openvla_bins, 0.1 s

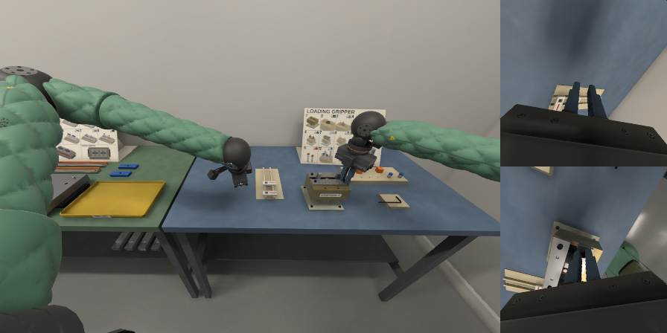R 360 46 629, 1 82 58, 53 49 -69, 9. L -40 49 653, 0 41 91, -19 -89 41, 15. Base. Camera 535, 0 -81 -58

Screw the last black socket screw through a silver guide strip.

128 128 128 128 161 152 1 128 128 128 128 128 128 36 128 128 128
